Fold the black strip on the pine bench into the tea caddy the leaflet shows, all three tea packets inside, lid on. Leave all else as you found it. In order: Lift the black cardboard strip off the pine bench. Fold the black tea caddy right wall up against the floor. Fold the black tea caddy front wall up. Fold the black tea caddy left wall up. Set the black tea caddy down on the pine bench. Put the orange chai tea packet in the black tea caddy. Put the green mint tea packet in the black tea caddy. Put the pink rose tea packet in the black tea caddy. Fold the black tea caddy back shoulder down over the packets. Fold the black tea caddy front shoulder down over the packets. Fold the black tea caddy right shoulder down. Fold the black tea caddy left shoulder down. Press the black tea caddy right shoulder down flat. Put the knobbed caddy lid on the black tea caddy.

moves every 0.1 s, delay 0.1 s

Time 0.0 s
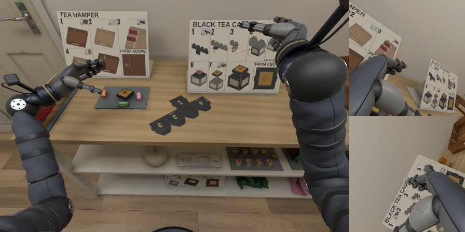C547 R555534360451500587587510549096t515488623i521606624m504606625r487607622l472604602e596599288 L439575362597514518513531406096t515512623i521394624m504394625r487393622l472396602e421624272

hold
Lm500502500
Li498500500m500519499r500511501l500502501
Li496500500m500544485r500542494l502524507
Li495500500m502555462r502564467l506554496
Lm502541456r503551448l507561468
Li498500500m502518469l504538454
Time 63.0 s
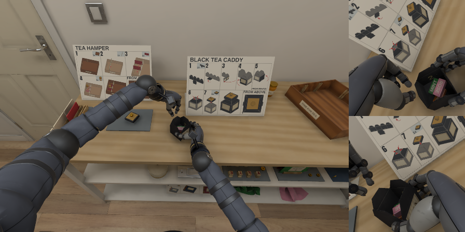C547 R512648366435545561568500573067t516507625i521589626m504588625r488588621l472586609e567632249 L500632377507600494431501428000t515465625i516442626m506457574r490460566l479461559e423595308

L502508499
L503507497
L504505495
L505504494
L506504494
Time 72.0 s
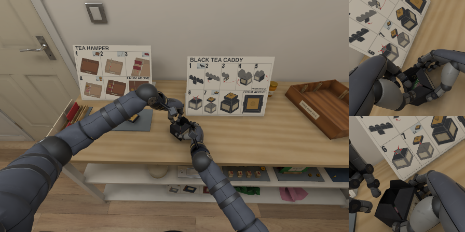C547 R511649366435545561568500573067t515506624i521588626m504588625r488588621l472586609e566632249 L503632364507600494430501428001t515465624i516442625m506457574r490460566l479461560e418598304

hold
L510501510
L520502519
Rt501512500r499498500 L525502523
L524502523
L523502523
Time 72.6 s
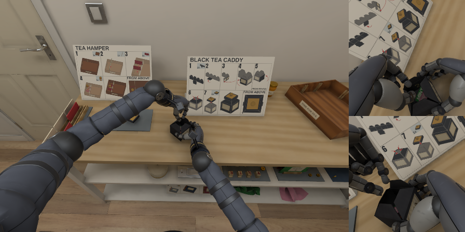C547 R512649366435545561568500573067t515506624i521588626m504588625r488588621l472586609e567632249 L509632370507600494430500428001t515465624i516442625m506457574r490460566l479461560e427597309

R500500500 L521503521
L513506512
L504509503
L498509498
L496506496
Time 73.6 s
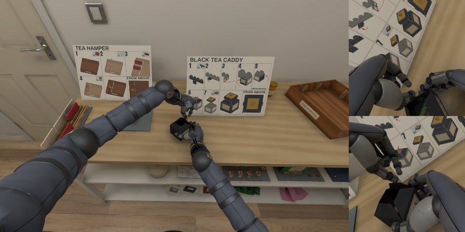C547 R511649366435545561568500573067t515506624i521588626m504588625r488588621l472586609e566632249 L516637377507600494430501428000t515464624i516442625m506457574r490460566l479461560e435597311

L495504495
L495506496t500502501
L496508496t500503501
L497508497
L498507498
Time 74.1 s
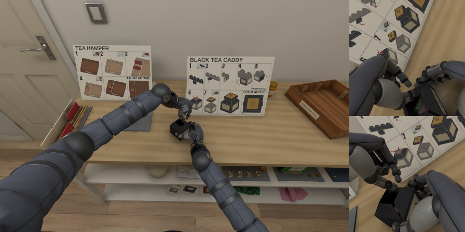C547 R512648366435545561568500573067t515506625i521589626m503588625r487588621l472586609e566632249 L513640374507600494430501428000t515463624i516442625m506457574r490460566l479461560e432599309

Lt500503501
L500501500
L501494501
L502486502
L502478501t500501500e498489508
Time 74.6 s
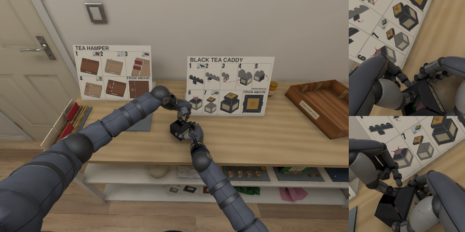C547 R512648366435545561568500573067t515507625i521589626m503588625r487588621l472586609e567632249 L512641374506600494430500428002t515466625i516442625m506457574r490460566l479461560e432599308

L501475500t500500499
L500483500t500499499
hold
Rt498511500i500496500r501497500 Lt500499500
hold
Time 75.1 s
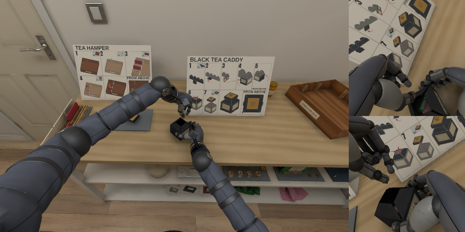C547 R512648366435545561568500573067t515507625i521589626m503588625r487588621l472586609e567632249 L513631374507600494430501428002t515466624i516442625m506457574r490460566l479461560e431595311

Rt499509500i500497500m500496500r500498500 L499500501
Rt500503500i500499500m500499500r500499500 L496496501499499499500
Rt501500500i500501500m500501500r499501500l500501500 L490493502499497498500t500504500i500495500
Rt501498500i500503500m500503500r500503500l500503500 L479492504499493496500t500512500i499488500
Rt500497500i500504500m500504500r500504500l500504500 L468494506498490493500t500511500
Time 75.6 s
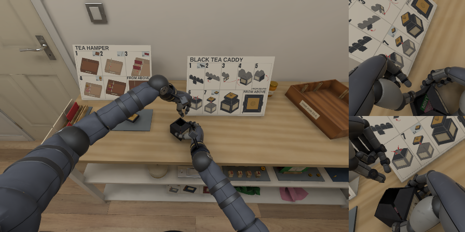C547 R512648366435545561568500573069t515505625i521589626m503589625r488588621l472586609e567632249 L511630375508599494432501427002t515466624i516441625m506457574r490460566l479461560e429595310

R501499499t500496500i500505500m500505500r500505500l501501500 L456497508496487491500
R503498497t500489500i500510500m500510500r500510500l500511495 L448500508496485489500
R507496492r500509500l500508497 L445502509496483488500
R513492487i500503500l500508497 L446502509496483488500
R522489482500501500500i500499500l499506497 L447502508496483488500
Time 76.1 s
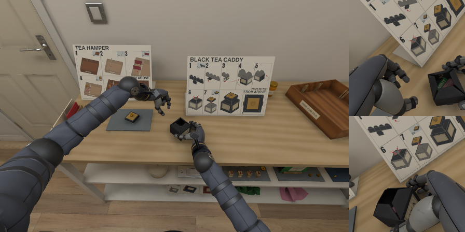C547 R513648364435545561568500573090t515495625i521600626m503599626r488599622l473595607e569632248 L488629378527596493453507412018t515476624i515430625m506457574r490460566l479461560e411598300

R530487478500502499500i500499500e529498481 L446503508495483488500
R539486479499503499500m501500500 L446503509495484488500
R545486483498504499500 L446502509496484488500
R551488487497506499500i500501500 L446503508496483489500
R554489490497507498500e533489486 L447503508496483489500e480495481
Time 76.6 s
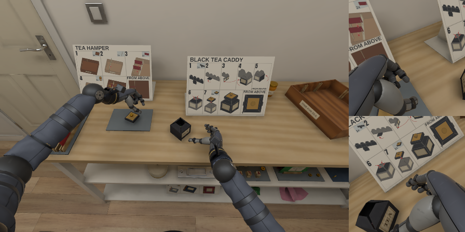C547 R531641354439547563572500570092t515493625i521600626m504601625r488601621l473598606e584631238 L459629382551586498485507401018t515477624i515430625m506457574r490460566l479461560e397598287

R555489490497508498500e533487488 L451503508496484489500
R555489491497508498500e531486488 L456503507497486490500
R554489491497508498500e530485488 L467502505498490493500
R554489491497508498500e530483488 L478501503498493496500
R555489491497508498500e529481487 L490500501
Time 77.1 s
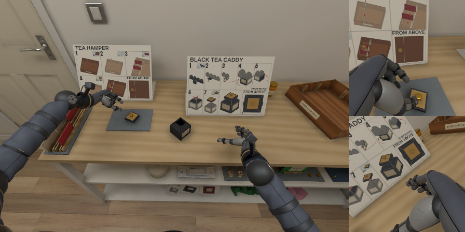C547 R562635350450553568581501559093t515493625i521600626m504601625r488601621l473598606e601624231 L435630386565576509512501401018t515477624i515430625m506457574r490460566l479461560e389596279

R556490490497508498500e528480487 L497500500500499499500
R555489490497508498500e527478488
R554489491497508498500e525477488
R554489491497508498500e524476489
R554490490496508498500e523475489
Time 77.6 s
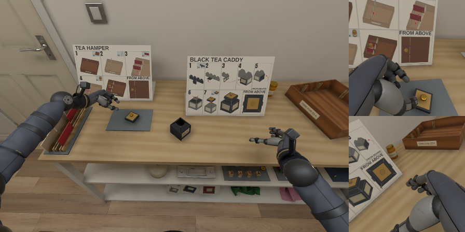C547 R592629345462559572589501546093t515493625i521600626m504601625r488601621l473598606e617612225 L432630386566574511516500401018t515477624i515430625m506457574r490460566l479461560e389596278

R552490491497508498500e520475490
R547490492497507498500
R536493494498505498500
R524495496499504499500
R511498498
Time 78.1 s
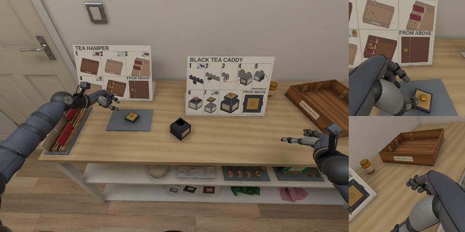C547 R619624342474564573594500534093t515493625i521600626m504601625r488601621l472598606e627600220 L432631386566574510516500401018t515477624i515430625m506457574r490460566l479461560e389596278

R503499500
hold
hold
L504505501
L509512501
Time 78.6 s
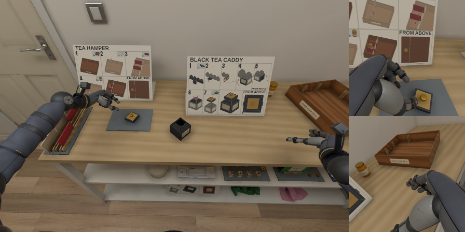C547 R622624341475564573595500532093t515493625i521600626m504601625r488601621l472598605e628599220 L432631386566574511516500401018t515477624i515430625m506457574r490460566l479461560e389596278

L515521502
L520528502
L521529502
L518525502t500495500i500504500
L513519501t500494500i500505500
